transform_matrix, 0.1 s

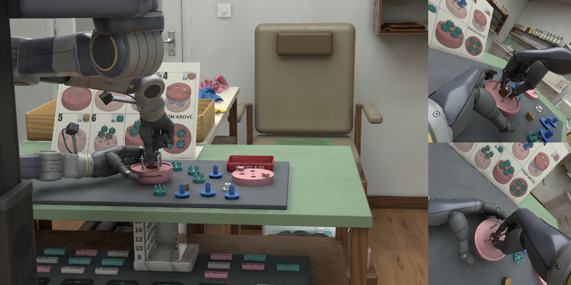R 540 -150 68, 0 0 -100, 100 4 0, 2, tips 15 34 124, 16 59 125, 6 44 73, -10 40 65, -21 40 58. L 539 -137 52, -12 -96 -26, -97 17 -18, 96, tips 15 21 118, 21 -115 119, 4 -115 120, -12 -116 116, -28 -111 97. Base. Camera -1136 -505 485, 97 12 -22, 12 -99 -1
right matrix: -0.036 0.999 -0.001 0.540 0.999 0.036 -0.002 -0.150 -0.002 -0.001 -1.000 0.068; gripper: 0.002; thumb: 0.015 0.034 0.124; index: 0.016 0.059 0.125; middle: 0.006 0.044 0.073; ring: -0.010 0.040 0.065; little: -0.021 0.040 0.058
left matrix: -0.215 -0.969 -0.117 0.539 -0.226 0.166 -0.960 -0.137 0.950 -0.180 -0.255 0.052; gripper: 0.096; thumb: 0.015 0.021 0.118; index: 0.021 -0.115 0.119; middle: 0.004 -0.115 0.120; ring: -0.012 -0.116 0.116; little: -0.028 -0.111 0.097
base: 0.000 0.000 0.000

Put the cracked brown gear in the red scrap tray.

right matrix: -0.036 0.999 -0.001 0.540 0.999 0.036 -0.003 -0.150 -0.003 -0.001 -1.000 0.082; gripper: 0.000; thumb: 0.016 0.043 0.122; index: 0.017 0.051 0.123; middle: 0.006 0.043 0.071; ring: -0.010 0.040 0.062; little: -0.021 0.040 0.056
left matrix: -0.216 -0.969 -0.117 0.539 -0.226 0.166 -0.960 -0.137 0.950 -0.180 -0.255 0.052; middle: 0.004 -0.115 0.121; little: -0.028 -0.112 0.096
